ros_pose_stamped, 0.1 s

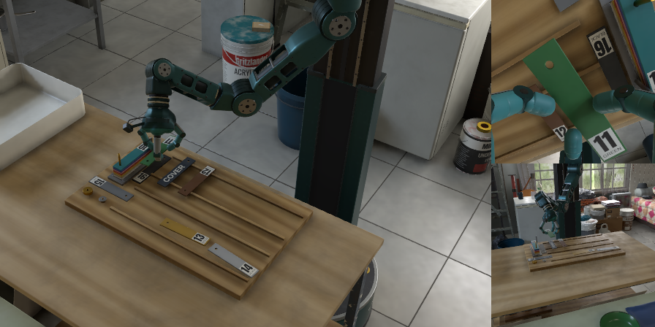R 440 -347 132, -1 1 -100, -91 -42 0, 39, tips 0 -28 135, 26 15 138, -22 12 136. Base. Camera 1661 518 1326, -69 -34 -64, -46 89 3
pose: {position: {x: 0.4395, y: -0.3471, z: 0.1320}, orientation: {x: -0.844, y: 0.536, z: 0.007, w: 0.003}}
gripper: {position: 0.0390}
thumb: {thumb_x: 0.0000, thumb_y: -0.0282, thumb_z: 0.1353}
index: {index_x: 0.0262, index_y: 0.0151, index_z: 0.1380}
middle: {middle_x: -0.0215, middle_y: 0.0124, middle_z: 0.1359}
base: {forward: 0.0000, left: 0.0000, turn_left: 0.000}

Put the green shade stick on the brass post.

pose: {position: {x: 0.4441, y: -0.4003, z: 0.1299}, orientation: {x: -0.844, y: 0.537, z: 0.003, w: 0.000}}
gripper: {position: 0.0239}
thumb: {thumb_x: 0.0000, thumb_y: -0.0277, thumb_z: 0.1351}
index: {index_x: 0.0185, index_y: 0.0107, index_z: 0.1344}
middle: {middle_x: -0.0173, middle_y: 0.0100, middle_z: 0.1337}
